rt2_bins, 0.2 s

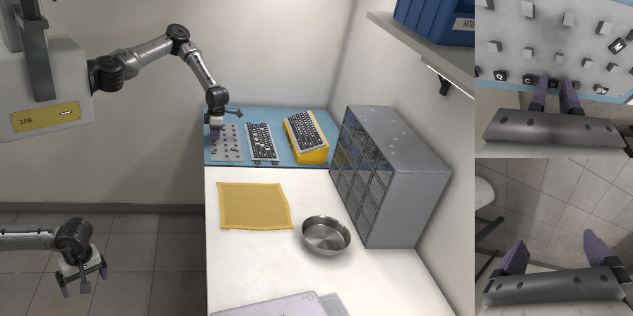R 560 -84 695, 0 0 -100, 0 -100 0, 94. L 200 600 781, 0 0 -100, 84 -54 0, 24. Camera 1301 -225 1591, -63 55 -55, 61 79 9

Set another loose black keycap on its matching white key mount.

0 128 128 128 128 128 128 0 128 128 126 128 128 128 190
